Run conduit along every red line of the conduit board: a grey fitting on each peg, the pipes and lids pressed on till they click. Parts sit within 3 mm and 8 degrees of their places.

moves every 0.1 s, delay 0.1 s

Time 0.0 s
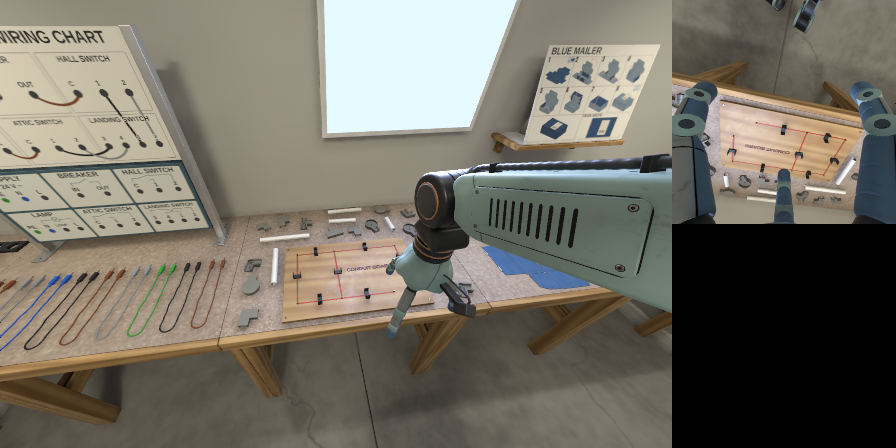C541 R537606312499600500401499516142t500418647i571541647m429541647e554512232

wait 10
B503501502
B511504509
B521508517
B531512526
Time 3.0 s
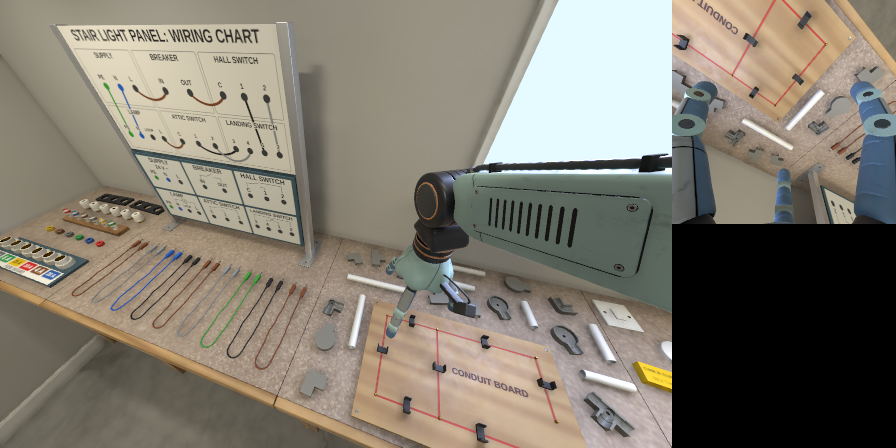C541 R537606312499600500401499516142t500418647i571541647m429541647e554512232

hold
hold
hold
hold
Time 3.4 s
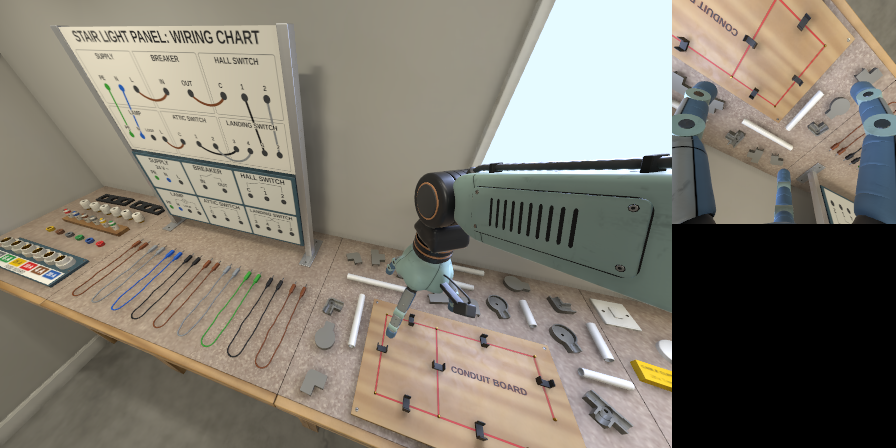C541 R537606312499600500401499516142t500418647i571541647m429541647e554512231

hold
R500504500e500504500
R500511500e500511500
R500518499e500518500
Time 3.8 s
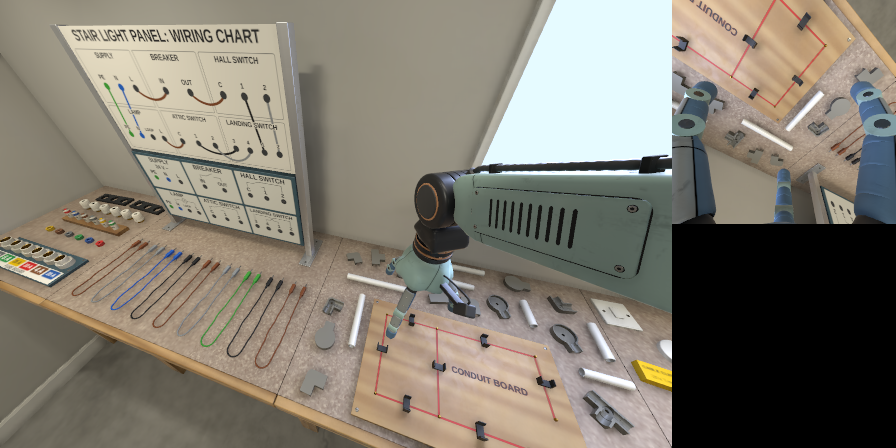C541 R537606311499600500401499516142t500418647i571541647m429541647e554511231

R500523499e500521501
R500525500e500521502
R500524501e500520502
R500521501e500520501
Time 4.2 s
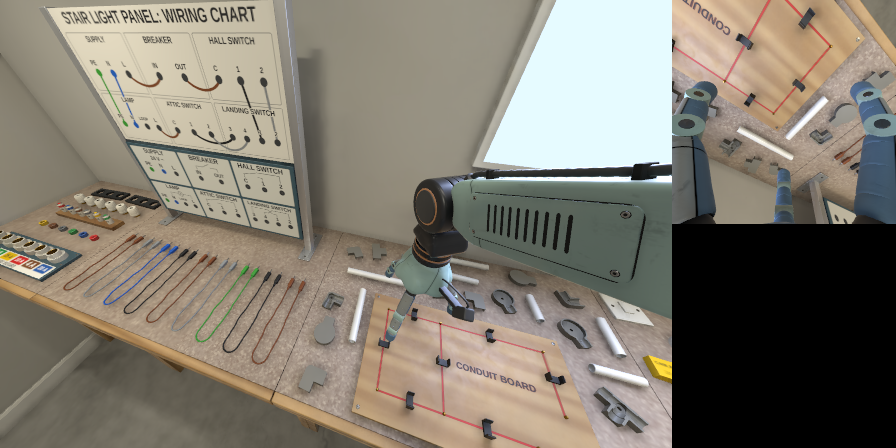C541 R537608311499600500401499516142t500418647i571541647m429541647e554512232

R500518500e501520500
R500519500e501520500
R500521500e501520501
R500520500e501519501
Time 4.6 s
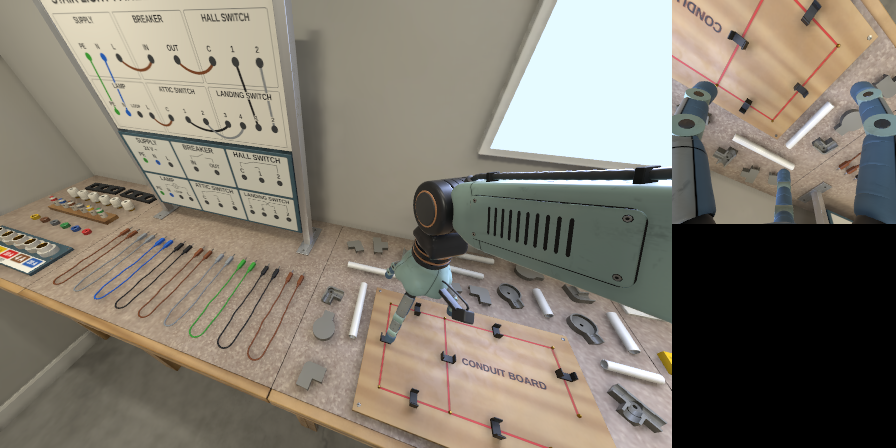C541 R537608310499600500401499516142t500418647i571541647m429541647e554512231

R500518500e501519500
R500514500e502519498
R500507500e502514497
hold
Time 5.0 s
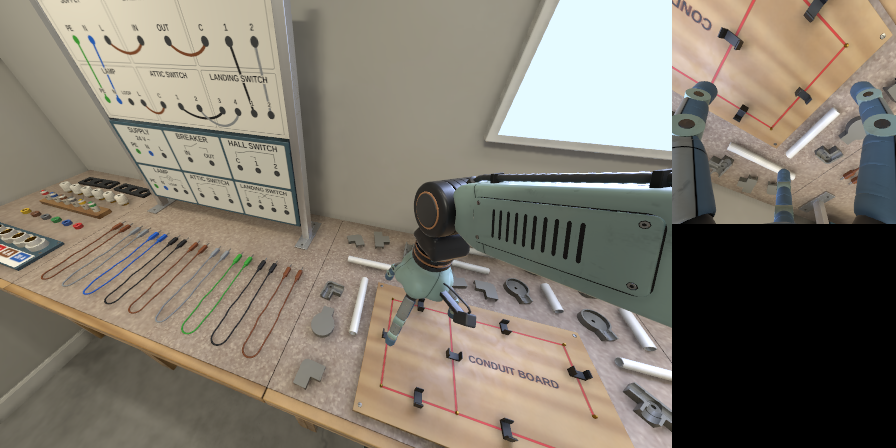C541 R537606309499600500401499516142t500418647i571541647m429541647e554512229

hold
hold
hold
R497502503500503500500t500502500i498499500m502499500
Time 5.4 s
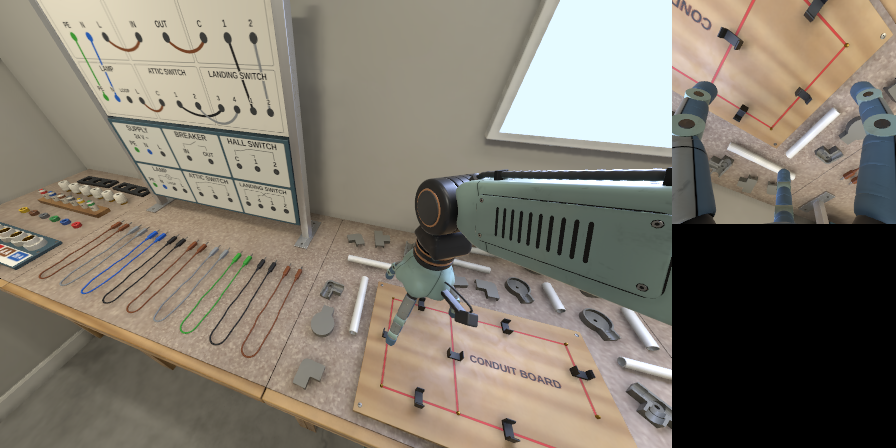C541 R537606309499600500401499516142t500418647i571541647m429541647e554512229

R493503505500505500500t500512500i490494500m510494500
R491503506500506500500i490494500m510494500
R492503506500506500500t500510499i491495499m509495499
R492503506500506500500t500507499i491495499m509495499
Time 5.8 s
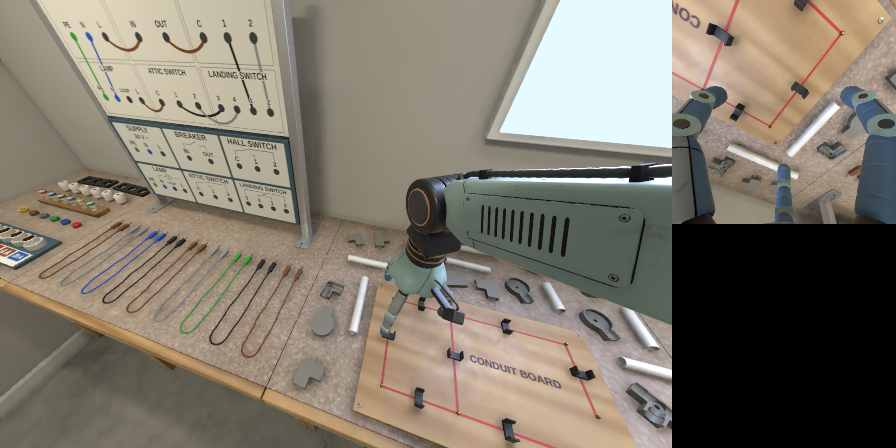C541 R534607311500600500403500525124t500430647i560535647m440535647e554513232

R491504507500507500500t500506500i490495500m510495500
R488504509500508500500t500506500i489494500m511494500
R486505510500510500500t500506500i489494500m511494500
R486505511500511500500t500507500i490494500m510494500
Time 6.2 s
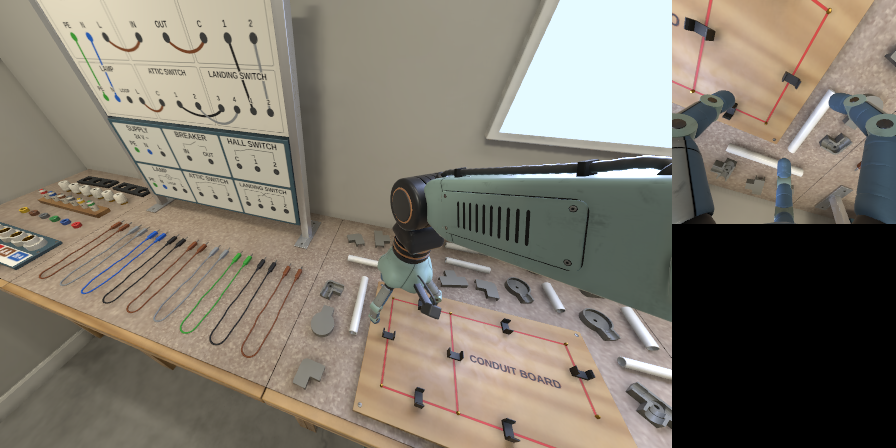C541 R529609315500600500407500537100t500438646i548528647m452528647e552514237

R485505511501511500500t500508500i490494500m510494500
R485506511501511500500t500508500i490494500m510494500
R485505511500511501500t500509500i490494500m510494500
R485505511500511501500t500509500i491494500m509494500
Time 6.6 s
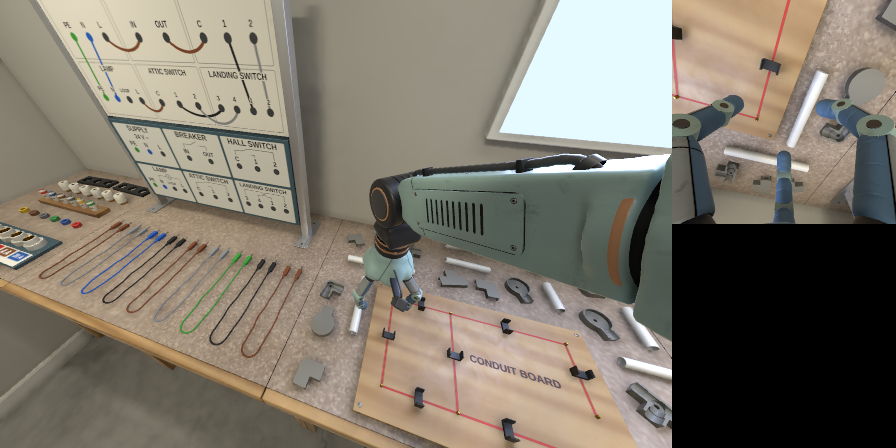C541 R522611319500600500415500552076t500448646i537521647m463521647e550516244

R485505511500511500500t500511500i496497500m504497500
R485505511500511500500t500512500i496498500m504498500
R485506511500511500500t500511500
R485506511501512500500t500510498i484491495m516491495
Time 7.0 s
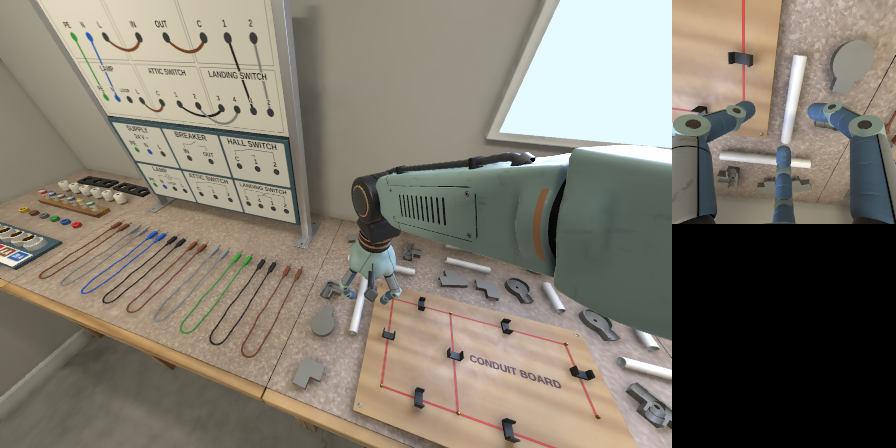C541 R515614324500600500425500566058t500461647i531518647m469518647e547518250

R485505511501511500500t500504500i499499500m501499500
R485505511500511501500t500513497i486492495m514492495
R485506512500511501500t500499501i507504502m493504502
R484505512500511500500
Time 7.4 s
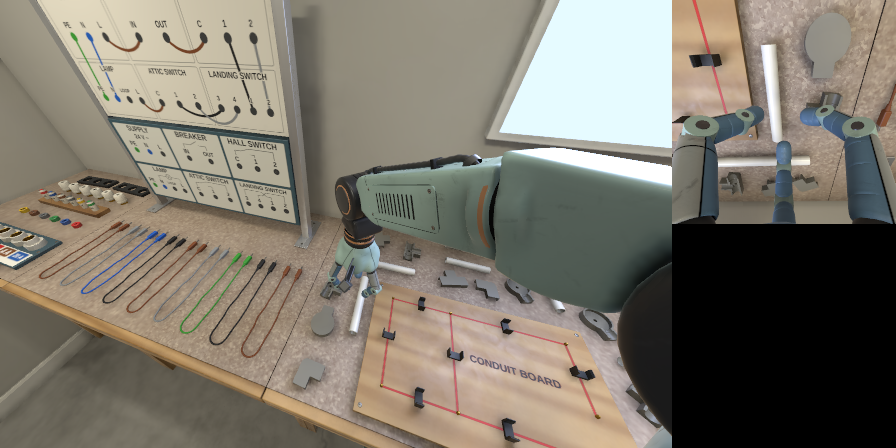C541 R509616329500600500437500578036t500472645i521512644m479512644e543521256

R485505511500511500500
R485505510501511500500
R486505510501511500500
R488505509500509500500
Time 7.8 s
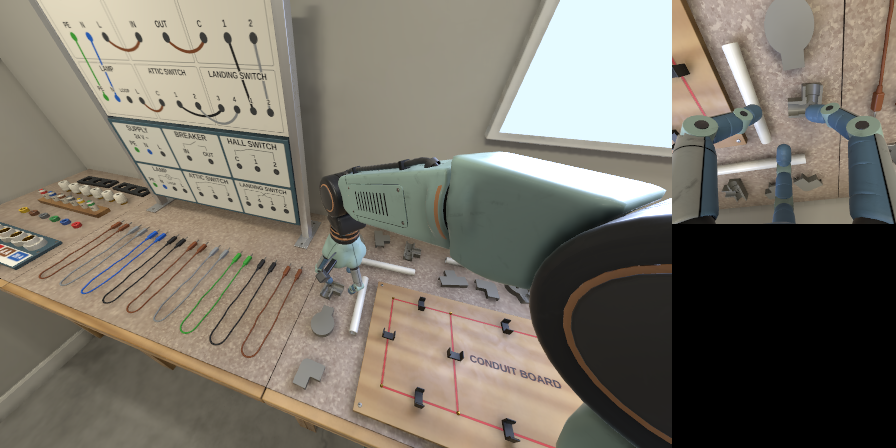C541 R502618334500600500452500588054t500465646i530517646m470517646e539524261

R490504507500507500500
R492503506500506500500
R492502506500506500500
R492503506500506500500
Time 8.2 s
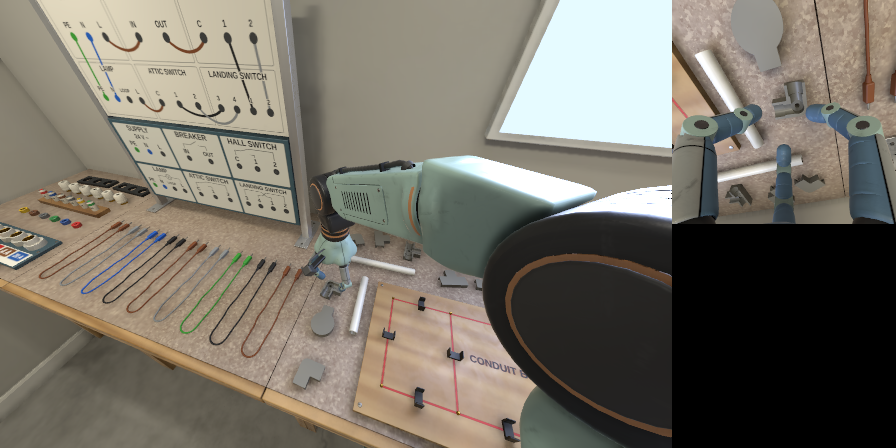C541 R498620337500600499461501592054t500465646i530517646m470517646e536527265

R492503506501506500500
hold
R498500501
hold
